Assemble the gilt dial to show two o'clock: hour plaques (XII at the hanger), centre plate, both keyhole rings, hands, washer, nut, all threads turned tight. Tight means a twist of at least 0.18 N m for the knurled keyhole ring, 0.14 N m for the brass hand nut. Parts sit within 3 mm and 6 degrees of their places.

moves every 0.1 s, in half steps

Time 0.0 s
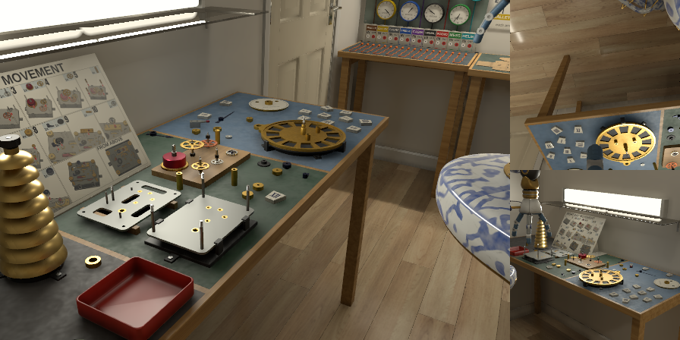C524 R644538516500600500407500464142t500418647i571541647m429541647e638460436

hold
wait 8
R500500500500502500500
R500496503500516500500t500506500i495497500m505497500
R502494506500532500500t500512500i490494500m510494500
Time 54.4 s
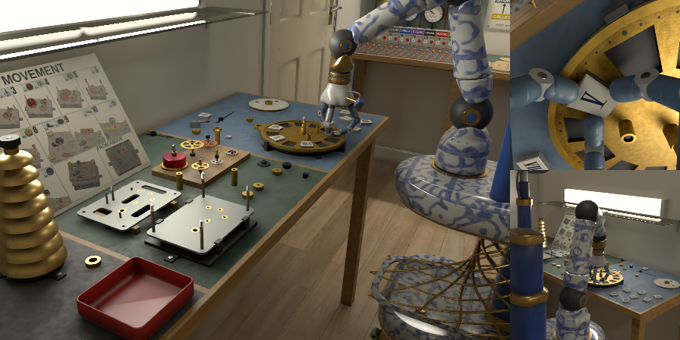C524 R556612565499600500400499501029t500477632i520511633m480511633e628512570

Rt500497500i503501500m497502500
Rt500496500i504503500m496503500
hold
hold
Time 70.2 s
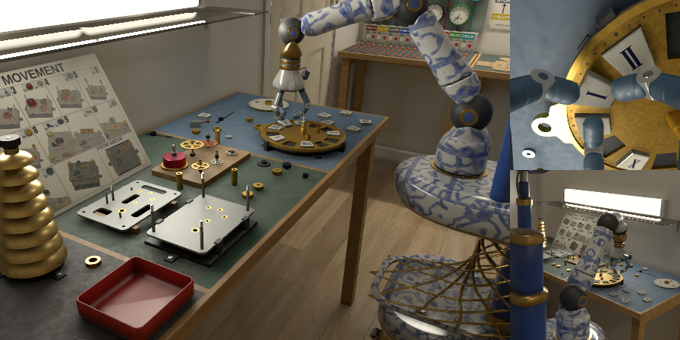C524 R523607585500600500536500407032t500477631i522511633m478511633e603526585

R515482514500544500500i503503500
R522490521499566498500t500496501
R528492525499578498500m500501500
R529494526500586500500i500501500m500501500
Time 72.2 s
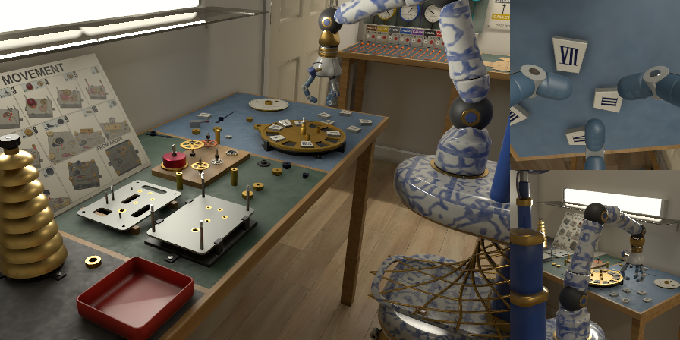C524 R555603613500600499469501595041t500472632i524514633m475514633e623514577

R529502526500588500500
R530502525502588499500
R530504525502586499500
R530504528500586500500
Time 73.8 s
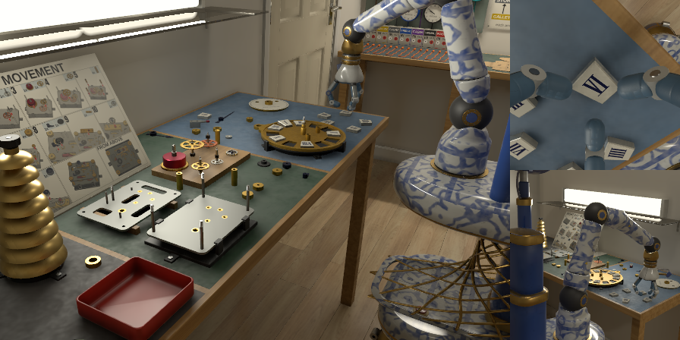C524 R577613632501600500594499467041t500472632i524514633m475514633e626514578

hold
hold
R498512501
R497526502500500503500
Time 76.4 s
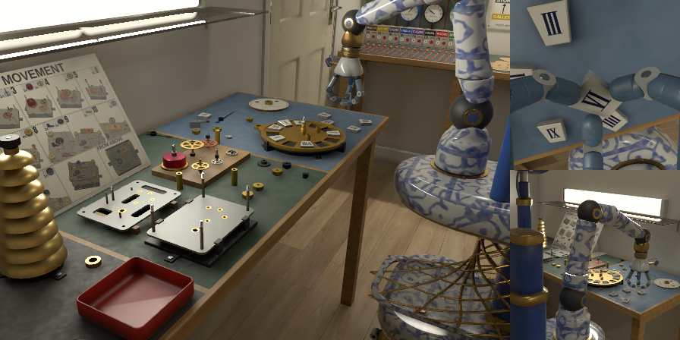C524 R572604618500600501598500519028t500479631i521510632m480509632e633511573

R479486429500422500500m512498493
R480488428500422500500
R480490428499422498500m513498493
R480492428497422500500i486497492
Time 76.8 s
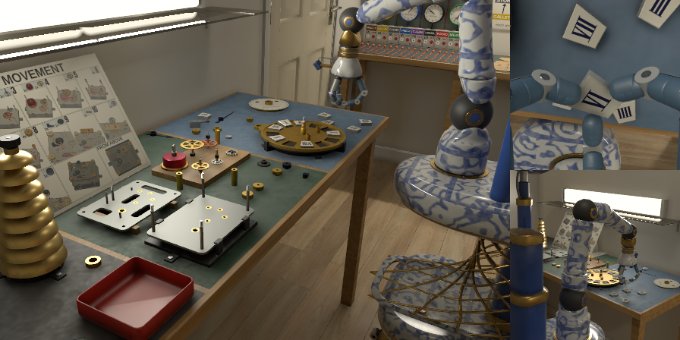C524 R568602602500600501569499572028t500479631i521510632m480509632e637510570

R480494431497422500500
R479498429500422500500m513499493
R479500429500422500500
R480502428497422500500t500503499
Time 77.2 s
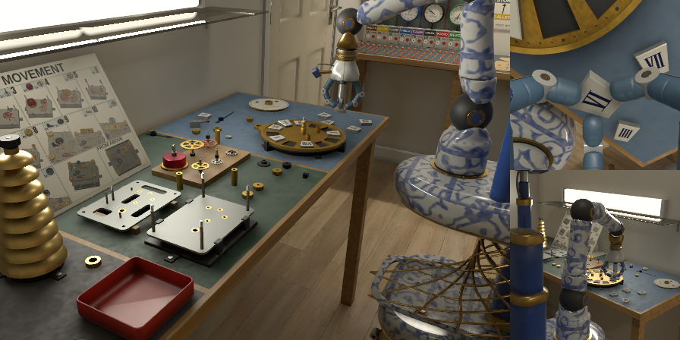C524 R563601586500600501515499599028t500479631i521510632m480510632e637510568

R480504428497422500500t500502499
R477504428500422500500
R479504429500422500500i486497492
R479506429498422501500m514499493
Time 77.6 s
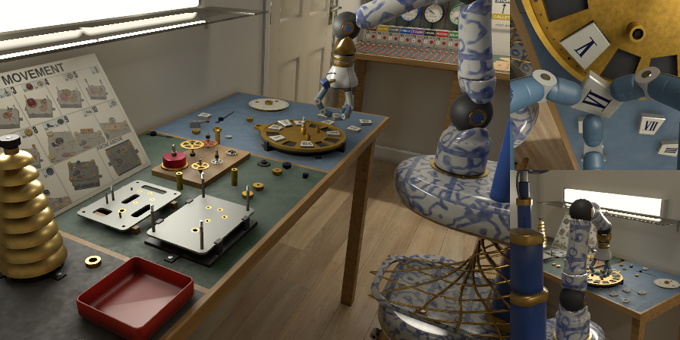C524 R559602572500600501463499593028t500479631i521510632m480510632e634510566

R481510432498424501500
R483512438500432500500
R487514451499446498500
R490518465499462498500
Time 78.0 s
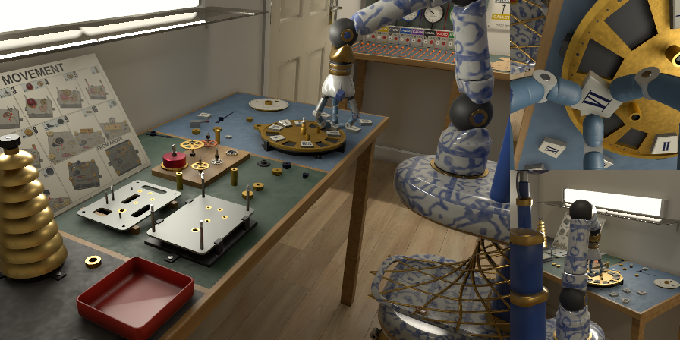C524 R554604558500600501420500560028t500479631i521510633m480510632e629512564

R494520477498474501500
R496512488t500501500
R500502497500498500500
R500500500500500500500i485498492
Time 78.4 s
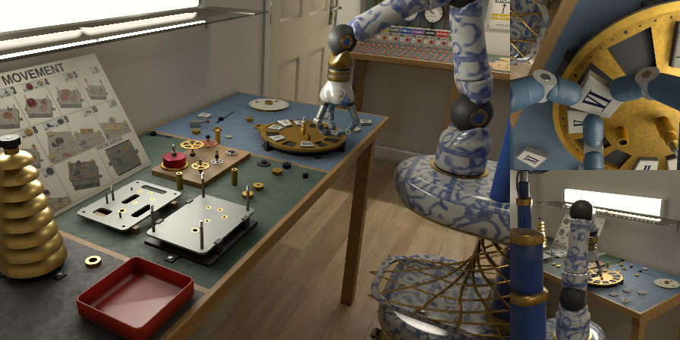C524 R553607553500600500411500546028t500479631i521510632m480510632e627512564

hold
R501502502m514500493
R501508504500508500500
R502516506500512500500
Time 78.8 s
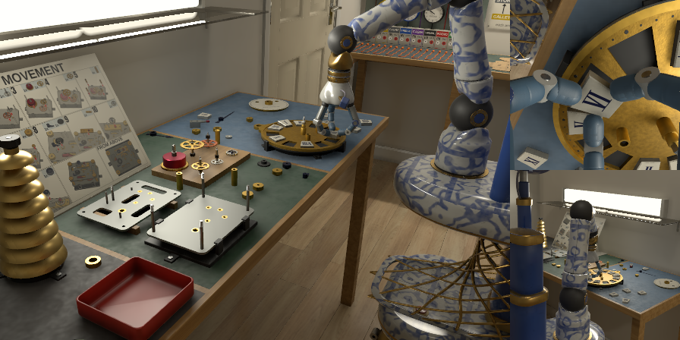C524 R553608554500600500412500548028t500480631i521510633m480510632e627512564

R501516504500508500500
R500510500
R500508500t500500499i485498491
R500508500
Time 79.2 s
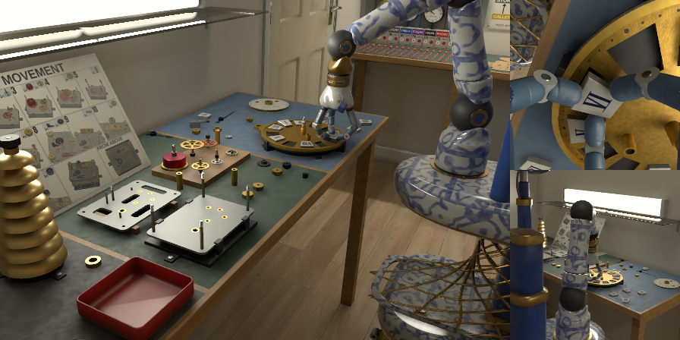C524 R553611554500600500414500551028t500480631i521510632m480512632e626512564

R500506500t500500501i485499491
Rm513497493
hold
hold
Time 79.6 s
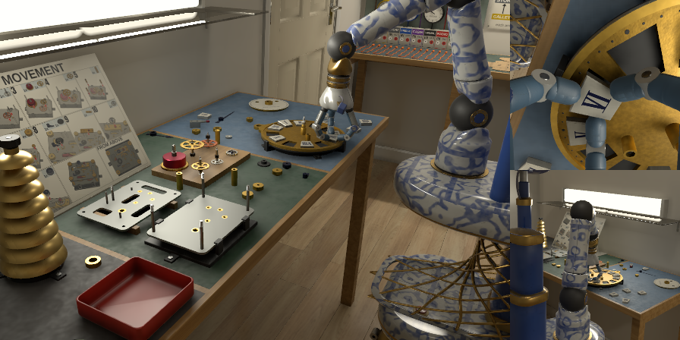C524 R553612554500600500414500551029t500479632i521510632m480512632e625513564

R500498500t500502499i481497489m515495492
R500496500500502500500t500503498i481497488m516495491
R499498498500508500500m517495490
R499500496500512500500i483498490m516496491
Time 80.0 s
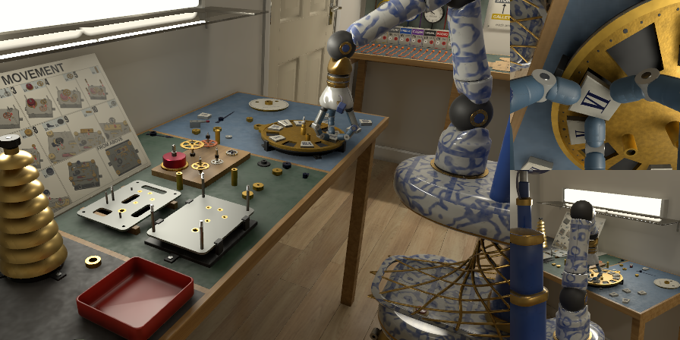C524 R553611554500600500415500552029t500479632i520510632m479512633e625513564

R500504497
R500504500t500502499
hold
hold
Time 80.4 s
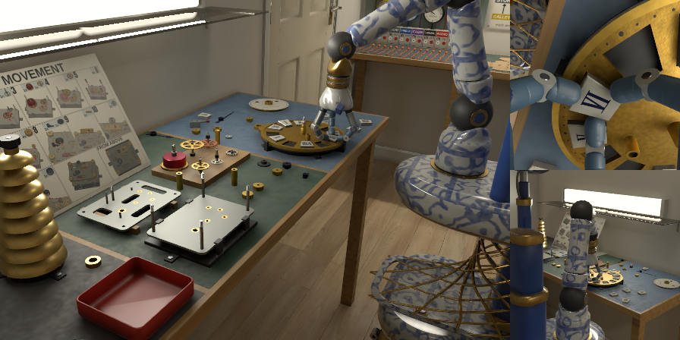C524 R553612554500600501417500556029t500479631i520511632m479512633e625513563

Rt500501500i491498496m509498496
Rt500500499i499500500m501500500
R500498500t500499500i501501500m499501500
R500492500t500498500i501501500m498501500
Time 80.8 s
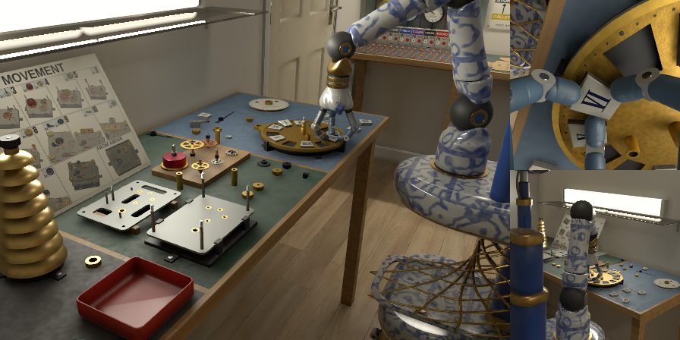C524 R553612554500600501417500556029t500479631i520511632m479512633e625513563

R501476502t500497500i502502500m497502500
R498458504t500494501i504503500m496502500
R486440515500492500500
R471430528500484500500t500496501i503502500
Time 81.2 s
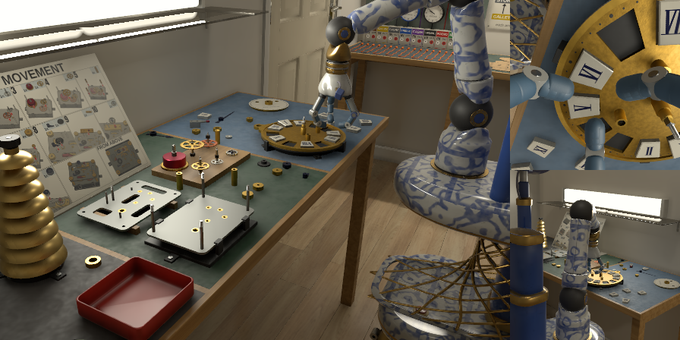C524 R551601556500600500415500552039t500472632i524514632m475514633e628512564

R452440547500474500500
R437456563500464500500
R428478571500460500500
R427496573500458500500
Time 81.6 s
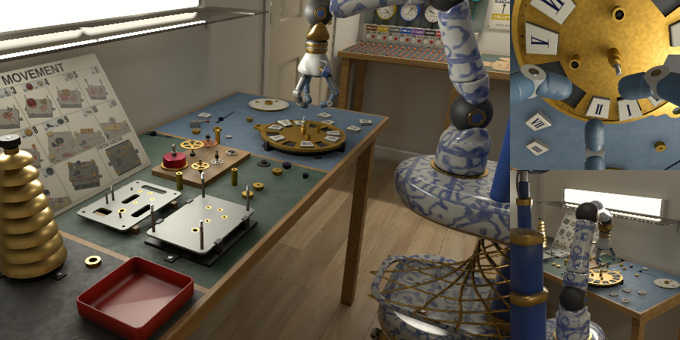C524 R537593570500600500404500527042t500471633i525514632m475514633e619515567

R430518570500460500500
R435534564501464502500
R450548551501472502500
R467556533501482502500
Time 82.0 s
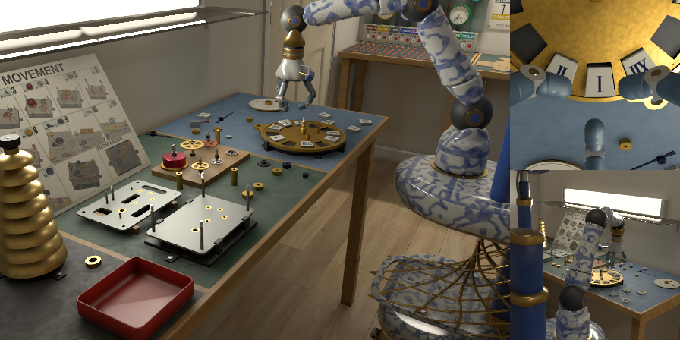C524 R525601582501600499400501503042t500471633i525514632m475514633e605522573

R482550516501490502500
R492540506
R500522503
hold
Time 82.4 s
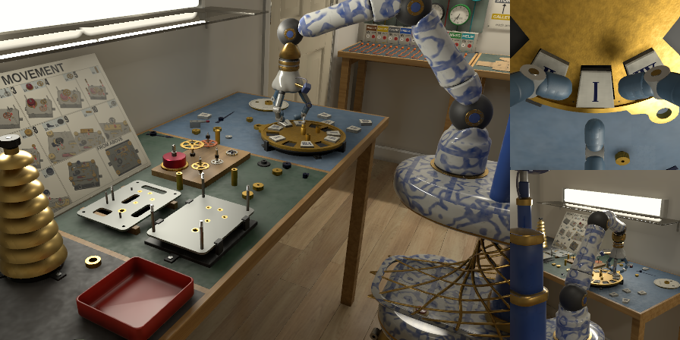C524 R523608584500600500400500500042t500471633i525514632m475514633e601525575

hold
hold
R499506498500498500500
R498514497
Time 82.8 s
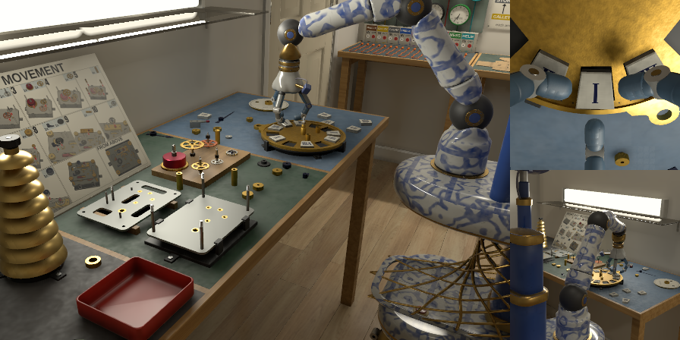C524 R523609584500600500400500500042t500471633i525514632m475514633e601525575

R496514498
R499510498
R500508500
R500506500
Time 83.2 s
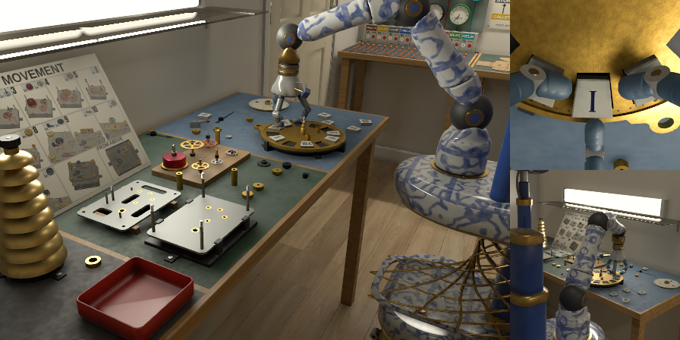C524 R522611583500600500400500499041t500471632i525514632m475514633e600526575

R500504500
hold
hold
hold
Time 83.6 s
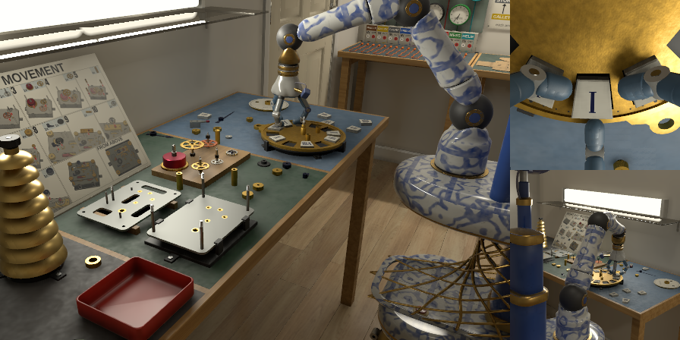C524 R522612583500600500400500499041t500472632i525514632m475514633e600526575

Rt500505501i496498501m505498500
hold
Rt500501500i499500500m501499499
Rt500502499i498499499m503498498
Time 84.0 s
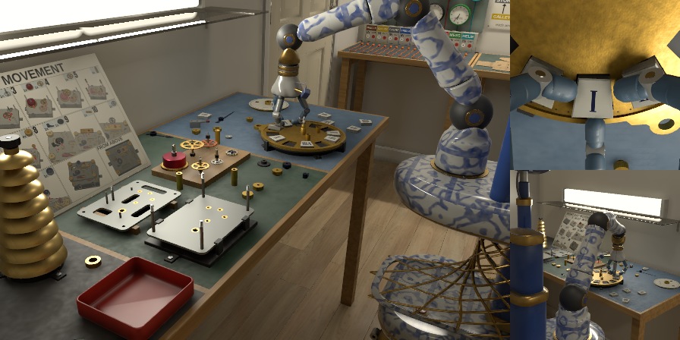C524 R522612583500600500400500499033t500476633i522512632m479513633e600526575

Rt500502499i497499499m503498498
hold
hold
R500500500i500499500
hold
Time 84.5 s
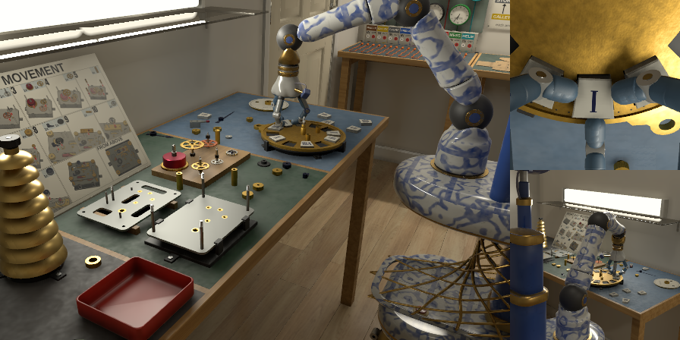C524 R522612583500600500400500499030t500476632i519512632m480512632e600526575

R500500497t500502500
R502500496t500502499i499499499
hold
Ri499499500m501499500
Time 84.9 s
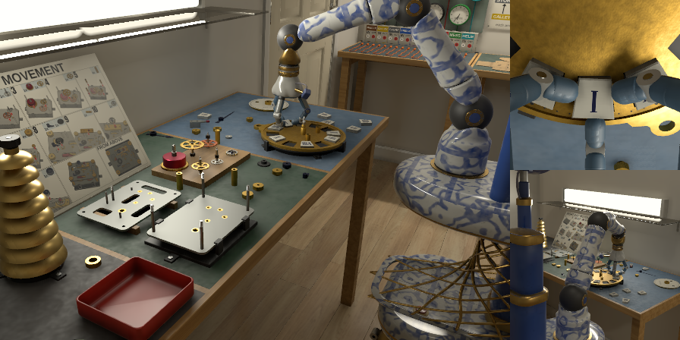C524 R523612583500600500400500499030t500477632i520512632m480512632e600526575

Ri500499500
hold
Rt500501500m501499500
R499498498t500501500i500500499m500500499
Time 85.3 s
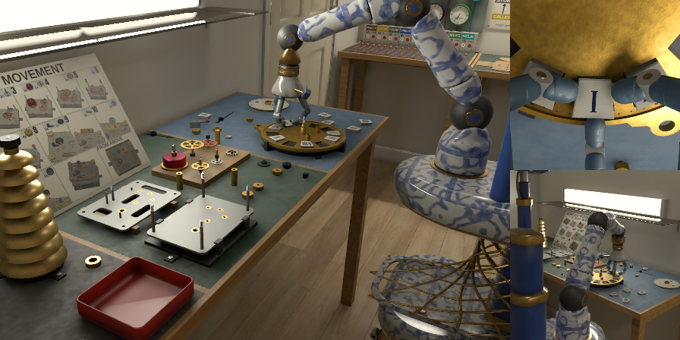C524 R523612583500600500400500499030t500476632i520512632m480512632e600526575

R499496498t500499500i501501500m499500500
R500494500t500498500i502501500m498501500
Rt500497499i503502500
Rt500496500i504502500m497502500
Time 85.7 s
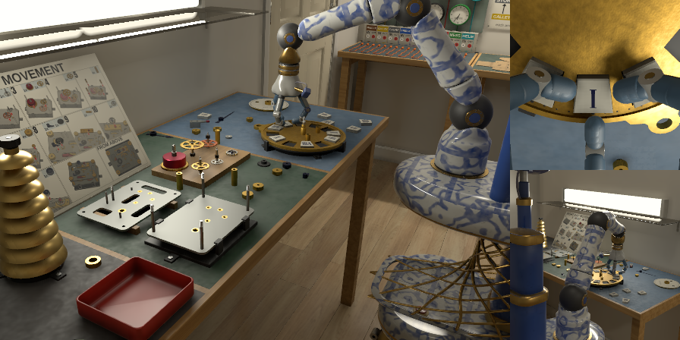C524 R523611583500600500400500499034t500474632i521513631m478512632e600526574

R500496500t500495500i505503501m496503500
R500490500
R500486500
R501482502m498501500
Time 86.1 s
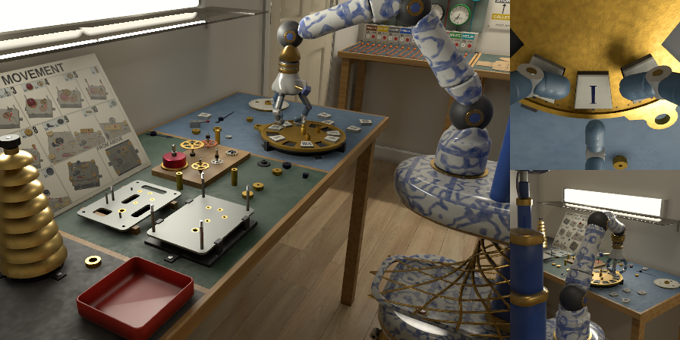C524 R523609583500600500400500499044t500470632i526515632m475515632e601525574

R500484500
R500492500
hold
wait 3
R500502500
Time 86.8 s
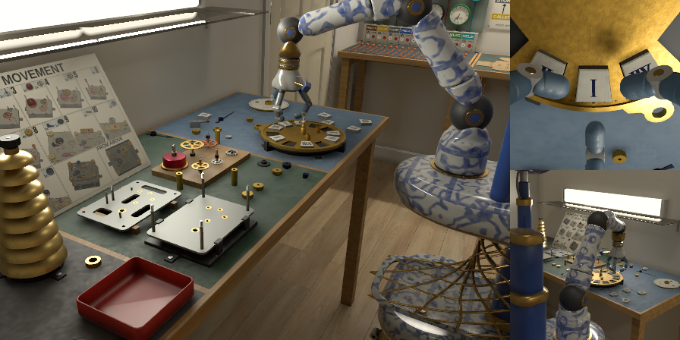C524 R523607583500600500400500499045t500469632i526515632m473516632e601525574

hold
hold
hold
R509494506498514501500
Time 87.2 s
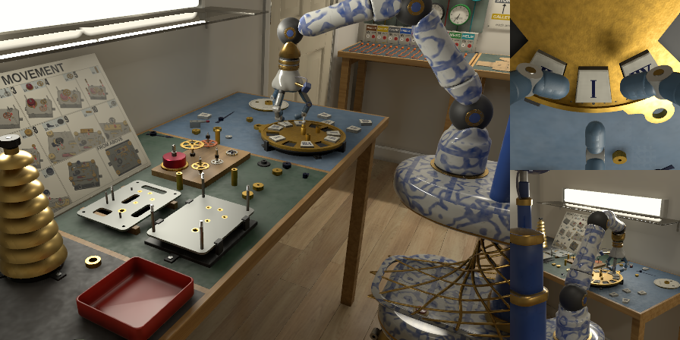C524 R523607583500600500400500501045t500469632i526515632m473516632e601525574

R518488512498532501500t500501500i497498499m503498499
R527486517498550501500i498499500m501499500
R532492521498566501500t500499500i499499500
R540494525499580498500t500503499i496497499m504497499
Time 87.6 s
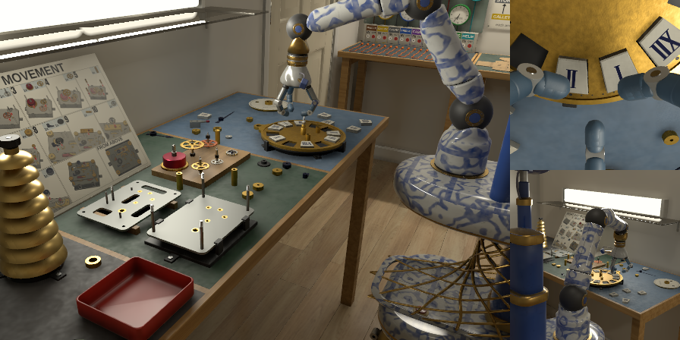C524 R529605587499600499410499543043t500469632i524514632m475515632e606521574

R543496526497584500500t500502500i499500500m501500500
R544498527497586500500t500504499i497498499m503498499
R544498527496586498500t500500501i502501501m499501501
R543500528496584498500
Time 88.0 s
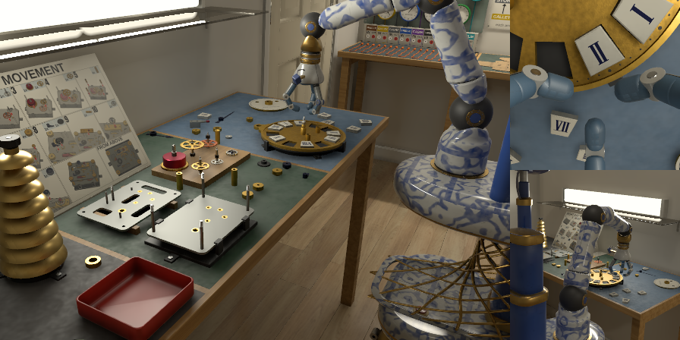C524 R538605592498600498448501586037t500473632i522513632m477513631e614517572

R544500530496586498500
R544504527498586497500
R544506527498586497500
R543508528496586498500
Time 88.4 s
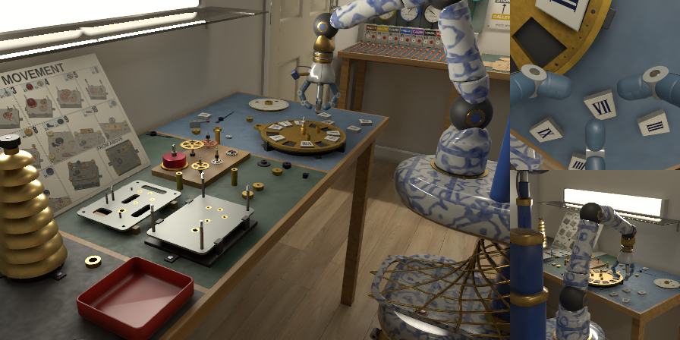C524 R549606599497600496521504598040t500472633i524514633m476514632e620515572

R541514527496582498500
R536518523498572497500
R530522518498560497500
R521524512499540498500
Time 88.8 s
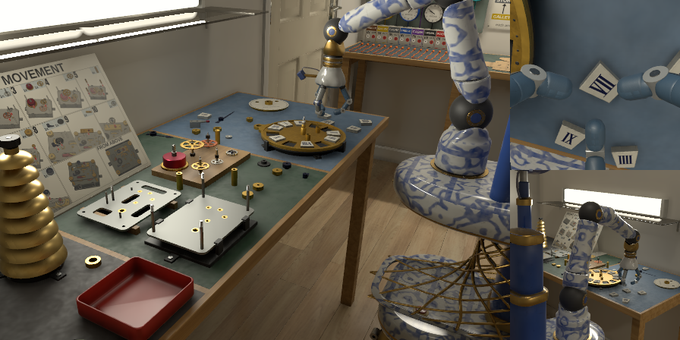C524 R556610603497600495564506577040t500472633i524514633m476514632e624513572

R511524509499524498500
R504516505
R501506502500502500500
R502500499
